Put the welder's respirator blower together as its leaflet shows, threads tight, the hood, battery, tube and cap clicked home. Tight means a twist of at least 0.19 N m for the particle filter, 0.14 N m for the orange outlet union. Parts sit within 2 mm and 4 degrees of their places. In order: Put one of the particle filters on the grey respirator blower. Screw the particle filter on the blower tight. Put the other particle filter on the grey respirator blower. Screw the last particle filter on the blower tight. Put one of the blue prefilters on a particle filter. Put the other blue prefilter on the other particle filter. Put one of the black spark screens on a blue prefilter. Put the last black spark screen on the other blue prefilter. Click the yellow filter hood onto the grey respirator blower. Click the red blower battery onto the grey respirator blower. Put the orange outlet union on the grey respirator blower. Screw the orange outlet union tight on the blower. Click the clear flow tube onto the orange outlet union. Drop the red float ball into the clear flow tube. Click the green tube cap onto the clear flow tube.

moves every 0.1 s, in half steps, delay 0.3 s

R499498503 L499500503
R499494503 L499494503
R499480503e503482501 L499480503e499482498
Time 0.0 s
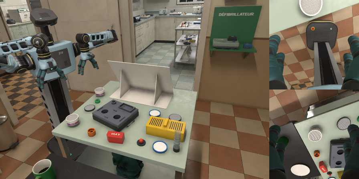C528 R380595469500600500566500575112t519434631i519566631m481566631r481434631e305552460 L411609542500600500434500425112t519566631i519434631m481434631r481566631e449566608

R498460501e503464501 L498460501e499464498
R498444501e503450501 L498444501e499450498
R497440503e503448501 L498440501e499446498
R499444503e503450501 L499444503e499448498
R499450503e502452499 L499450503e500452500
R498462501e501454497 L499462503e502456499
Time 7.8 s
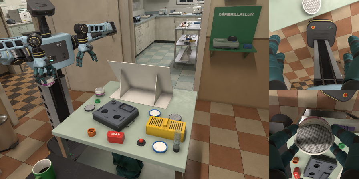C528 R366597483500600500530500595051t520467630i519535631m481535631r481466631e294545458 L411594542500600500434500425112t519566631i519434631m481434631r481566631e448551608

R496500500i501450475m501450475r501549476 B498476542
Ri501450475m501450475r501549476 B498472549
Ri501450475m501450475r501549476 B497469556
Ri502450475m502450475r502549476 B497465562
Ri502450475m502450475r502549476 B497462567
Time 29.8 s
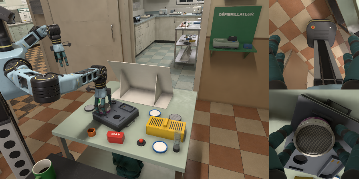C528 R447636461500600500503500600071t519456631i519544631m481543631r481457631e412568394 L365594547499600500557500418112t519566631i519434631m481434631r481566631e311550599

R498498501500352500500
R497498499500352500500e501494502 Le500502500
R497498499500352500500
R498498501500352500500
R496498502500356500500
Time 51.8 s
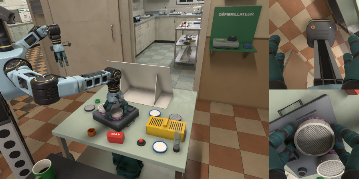C528 R467635446500600500412500452071t519457631i519543631m481544631r481457631e412569394 L365594547499600500557500418112t519566631i519434631m481434631r481566631e311551599

hold
R496498502
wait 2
R496500502t500512500i500487500m500488500r500512500
hold
Rt500507500i500493500m500493500r500507500
R496500502499502498500t500508498i500486498m500485498r500513498
R496498502499518498500t500522494i500465490m500465490r500533490
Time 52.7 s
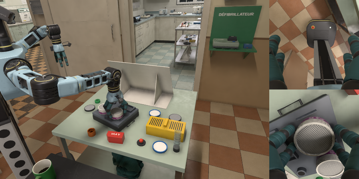C528 R467635446500600500412500452059t519463631i519538631m481539631r481462631e412569394 L365594547499600500557500418112t519566631i519434631m481434631r481566631e311551599

R497498499500542500500t500534488i500450477m500449477r500549478
R498498501500574500500t500534488i500450476m500450476r500549477
R498498501500602500500
R496498502499624498500m500450476
R496498502499636498500
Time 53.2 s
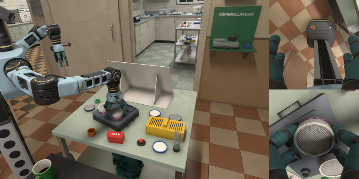C528 R467635446500600500404500470053t519466630i519535631m481535631r481466631e412570394 L365594547499600500557500418112t519566631i519434631m481434631r481566631e311551599

R496498502499640498500
R496498502500642500500
R496498502500642500500e500496504
R496498502500642500500
R496498502499642498500
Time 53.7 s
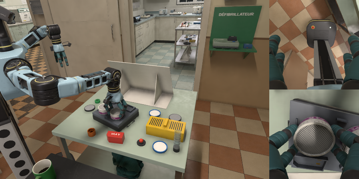C528 R467635446500600500420500560052t520466630i519535631m481535631r481466631e412570393 L365594547499600500557500418112t519566631i519434631m481434631r481566631e311551599

R496498502500642500500
R498498501500642500500
R498498501500642500500
R498498501498642501500
R498498501500642500500
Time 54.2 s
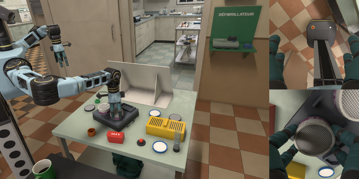C528 R467636446500600500510500600052t520466630i519534631m481535631r481466631e412570393 L365594547499600500557500418112t519566631i519434631m481434631r481566631e311550599

R498498501500642500500e503494503 Le501500497
R498498501500642500500
R498498501500642500500
R498498501500642500500
R498498501500642500500
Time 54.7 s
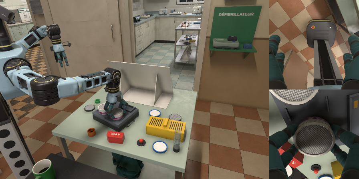C528 R466636446500600500585500553052t520466630i519534631m481535631r481466631e412570393 L365594547499600500557500418112t519566631i519434631m481434631r481566631e311550599

R498498501500642500500
R498498501500642500500
R498498501500642500500
R498498501500642500500e499496503
R498498501500640500500
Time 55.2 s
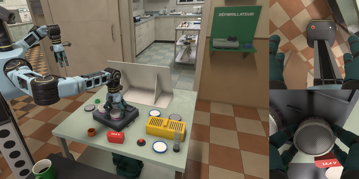C528 R466636446500600500584500446052t520466630i519534631m481535631r481466631e412570394 L365594547499600500557500418112t519566631i519434631m481434631r481566631e310550599

R498498501500636500500
R498498501499628498500
R498498501499604498500
R497498499499578498500i501450476m501450476r501548477
R497498499502546499500i501450476m501450476r501548477
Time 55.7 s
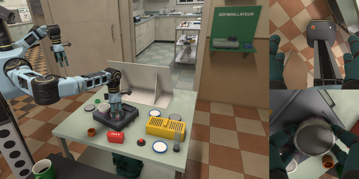C528 R467636446499600500510500401052t520466630i519534631m481535631r481466631e412570394 L365594547499600500557500418112t519566631i519434631m481434631r481566631e310550599

Ri501450476m501450476r501548477
Rt498532489i501451476m501450476r501548477
Ri502451476m502450476r502548477
Ri502451476m502450476r502548477
Ri502451476m502450476r502548477
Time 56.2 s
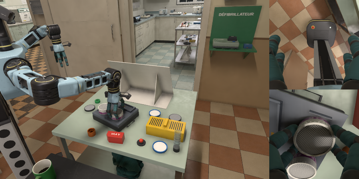C528 R467636446500600500467500406052t520466630i519534631m481535631r481466631e412570394 L365594547499600500557500418112t519566631i519434631m481434631r481566631e310550599

Rt500517497i501472493m501472493r501527493
Rt501500500i500499500m500500501r500500501
Rt500498500i500502500m500502500r500498500
Rt500497500i500504500m500504500r500497500
Rt499493500i500507500m500507500r500493500
Rt499493500i500508500m500507500r500492500
Ri500504500m500504500r500494500
Rt500499501m500501500r500498500
R496498502500490500500
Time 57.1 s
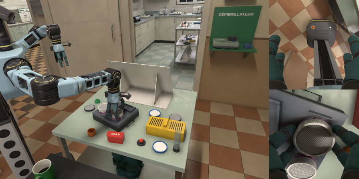C528 R467636446500600500466500406062t519461631i519539631m481540631r481461631e412570393 L365594547499600500557500418112t519566631i519434631m481434631r481566631e310550599

R496498502500470500500
R498498501500438500500
R498498501500406500500
R498498501500380500500
R498498501500364500500
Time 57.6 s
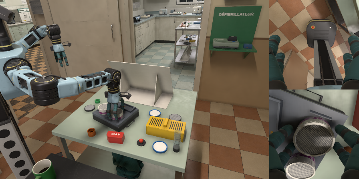C528 R466636446500600500472500404071t519457631i519543631m481544631r481456631e412570393 L365594547499600500557500418112t519566631i519434631m481434631r481566631e310550599

R497498499500356500500
R497498499500352500500
R496498500500352500500
R496498502500352500500
R498498501502352499500
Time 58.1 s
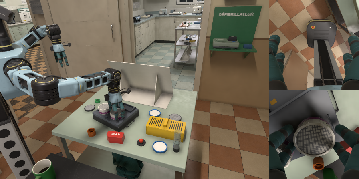C528 R467636446500600500560500420070t519457631i519543631m481543631r481456631e412571394 L365594547499600500557500418112t519566631i519434631m481434631r481566631e310550599

R498498501500352500500e501494502 Le500500500
R498498501500352500500
R498498501500352500500
R496498502500352500500
R496498500500352500500
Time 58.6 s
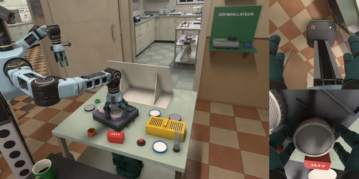C528 R467636446500600500599500514070t519457631i519543631m481543631r481456631e412570394 L365594547499600500557500418112t519566631i519434631m481434631r481566631e310550599

R497498499500352500500
R497498499500352500500
R498498501500352500500
R496498502500352500500
R498498501500352500500e503496503
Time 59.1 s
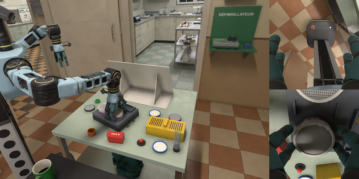C528 R467636446500600500536500593070t519457631i519543631m481543631r481456631e412571393 L365594547499600500557500418112t519566631i519434631m481434631r481566631e310550599

R498498501500352500500
R498498501500352500500
R496498502499352498500
R496498500499354498500
R497496499499358498500
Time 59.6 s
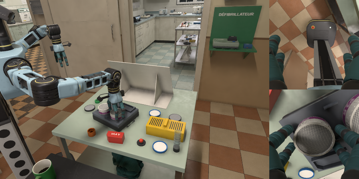C528 R467636446500600500444499583070t519457631i519543631m481543631r481456631e412570393 L365594547499600500557500418112t519566631i519434631m481434631r481566631e310550599

R497496499500376500500
R498496501500402500500
R496498502500434500500
hold
hold
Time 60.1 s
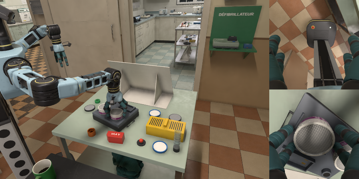C528 R467636446500600500400500495070t519457631i519543631m481543631r481456631e412571393 L365594547499600500557500418112t519566631i519434631m481434631r481566631e310550599

hold
hold
hold
Rt500511500i500488500m500488500r500511500
R498500501
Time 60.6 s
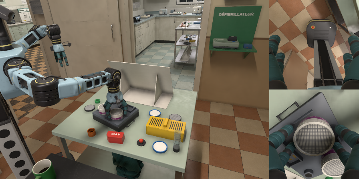C528 R466636446500600500406500467070t519457631i519543631m481543631r481456631e412571393 L365594547499600500557500418112t519566631i519434631m481434631r481566631e310550599

Rt500510500i500489500m500489500r500511500
R498500501500502500500t500507498i500487498m500488498r500512498
R497498499500518500500t500521494i500466490m500467490r500532491
R497498499500540500500t500533488i500450477m500451477r500548478
R497498499499574498500t499533488i500449476m500450477r500549477
R497498499499602498500m500451477
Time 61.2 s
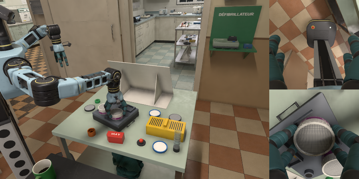C528 R467636446500600500405500469054t519465631i519536631m481535631r481465631e412571394 L365594547499600500557500418112t519566631i519434631m481434631r481566631e310550599

R497498499499622498500t499532489r500547478
R497498499500632500500
R496500502500638500500
R496500502499640498500
R496500502499642498500
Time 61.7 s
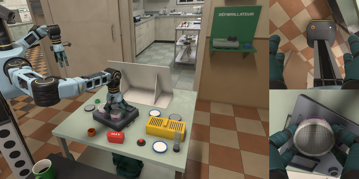C528 R467636446500600500407500538052t520466630i519535631m481534631r481466631e412571393 L365594547499600500557500418112t519566631i519434631m481434631r481566631e310550599

R496500502499642498500
R496500502500642500500
R496500502498640501500
R496502502498640501500e503496503
R496502502498640501500
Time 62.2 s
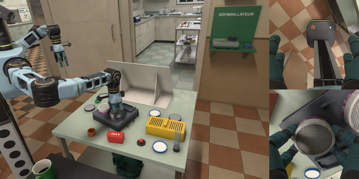C528 R467636446500600500483500599052t520466630i519535631m481534631r481466631e412572393 L365594547499600500557500418112t519566631i519434631m481434631r481566631e310550599

R496502502500640500500
R496502502500640500500
R496502502500642500500
R498502501500642500500
R498504501500642500500
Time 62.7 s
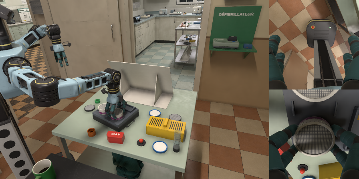C528 R467637446500600500567500574052t520466630i519535631m481534631r481466631e412571393 L365594546500600500557500418112t519566631i519434631m481434631r481566631e310549599

R498504501500640500500
R498504501500640500500
R498504501501640502500
R498504501501636502500
R498504501500626500500e503494503 Le499500498
